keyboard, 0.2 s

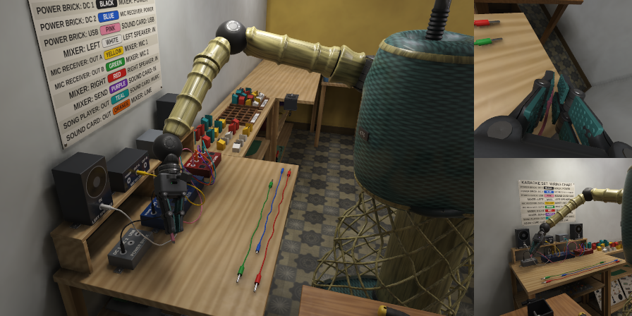R -163 617 766, 14 70 -70, -85 -27 -45, 9. Base. Camera 762, 1 46 89, 100 -2 0

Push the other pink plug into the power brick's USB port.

> a18 r5 w17 i12 q4 j6 x9
